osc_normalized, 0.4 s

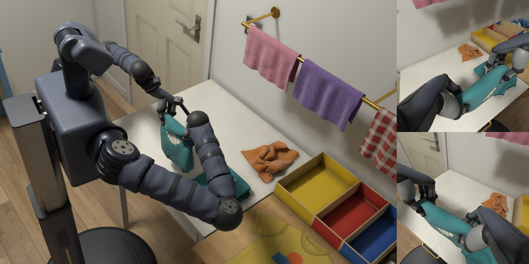R 380 -70 1028, -33 33 -88, 92 33 -22, 8, tips 16 38 123, 21 61 125, 4 60 124, -13 57 122, -28 58 109. L 364 48 1027, -23 -41 -88, -97 6 23, 5, tips 16 -32 125, 21 -53 126, 4 -52 126, -12 -47 122, -28 -49 109. Base. Camera -176 -990 2095, 40 60 -69, 86 -51 6

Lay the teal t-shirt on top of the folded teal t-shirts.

[-0.016, -0.250, 0.023, -0.002, 0.026, 0.013, 1.00, 0.000, 0.000, 0.000, 0.000, 0.000, 0.000, 0.000, 0.000, 0.000, 0.000, -0.008, 0.002, 0.000, 0.000, 0.000, -0.020, -0.246, 0.026, -0.003, 0.020, 0.001, 1.00, 0.000, 0.000, 0.000, 0.000, 0.000, 0.000, 0.000, 0.000, 0.000, 0.000, 0.000, 0.000, 0.000, 0.000, 0.000, 0.000, 0.000, 0.000]
